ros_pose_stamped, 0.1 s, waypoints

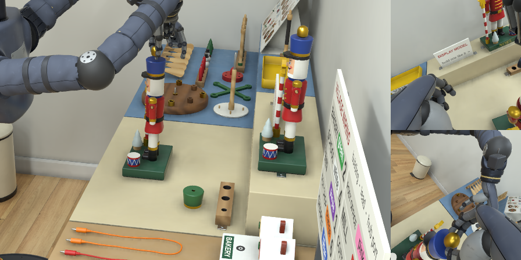R 502 26 372, 0 0 -100, -28 96 0, 21, tips 15 27 124, 24 64 126, 7 62 125, -10 43 56, -22 42 51. L 526 175 312, 1 -24 -97, -100 -4 0, 47, tips 15 -4 124, 15 -89 125, 6 -43 74, -10 -40 66, -22 -39 60. Base. Camera 668 -1728 953, -2 90 -42, 100 5 5
right_pose: {position: {x: 0.5019, y: 0.0265, z: 0.3716}, orientation: {x: 0.140, y: -0.990, z: -0.002, w: 0.001}}
right_gripper: {position: 0.0210}
right_thumb: {thumb_x: 0.0148, thumb_y: 0.0268, thumb_z: 0.1243}
right_index: {index_x: 0.0239, index_y: 0.0637, index_z: 0.1256}
right_middle: {middle_x: 0.0066, middle_y: 0.0619, middle_z: 0.1254}
right_ring: {ring_x: -0.0100, ring_y: 0.0430, ring_z: 0.0562}
right_little: {little_x: -0.0221, little_y: 0.0420, little_z: 0.0510}
left_pose: {position: {x: 0.5260, y: 0.1746, z: 0.3116}, orientation: {x: 0.715, y: -0.689, z: 0.087, w: 0.086}}
left_gripper: {position: 0.0470}
left_thumb: {thumb_x: 0.0149, thumb_y: -0.0041, thumb_z: 0.1242}
left_index: {index_x: 0.0146, index_y: -0.0891, index_z: 0.1255}
left_middle: {middle_x: 0.0062, middle_y: -0.0431, middle_z: 0.0738}
left_ring: {ring_x: -0.0098, ring_y: -0.0401, ring_z: 0.0662}
left_little: {little_x: -0.0215, little_y: -0.0388, little_z: 0.0596}
base: {forward: 0.0000, left: 0.0000, turn_left: 0.000}

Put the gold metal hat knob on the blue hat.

right_pose: {position: {x: 0.5021, y: 0.0266, z: 0.3654}, orientation: {x: 0.133, y: -0.991, z: -0.002, w: -0.002}}
right_gripper: {position: 0.0056}
right_thumb: {thumb_x: 0.0156, thumb_y: 0.0357, thumb_z: 0.1226}
right_index: {index_x: 0.0231, index_y: 0.0589, index_z: 0.1244}
right_middle: {middle_x: 0.0064, middle_y: 0.0579, middle_z: 0.1236}
right_ring: {ring_x: -0.0101, ring_y: 0.0432, ring_z: 0.0562}
right_little: {little_x: -0.0210, little_y: 0.0404, little_z: 0.0520}
left_pose: {position: {x: 0.5260, y: 0.1739, z: 0.3120}, orientation: {x: 0.715, y: -0.688, z: 0.090, w: 0.085}}
left_gripper: {position: 0.0476}
left_thumb: {thumb_x: 0.0144, thumb_y: -0.0039, thumb_z: 0.1242}
left_index: {index_x: 0.0147, index_y: -0.0898, index_z: 0.1256}
left_middle: {middle_x: 0.0062, middle_y: -0.0432, middle_z: 0.0735}
left_ring: {ring_x: -0.0099, ring_y: -0.0411, ring_z: 0.0656}
left_little: {little_x: -0.0215, little_y: -0.0393, little_z: 0.0597}
base: {forward: -0.0005, left: 0.0000, turn_left: -0.001}
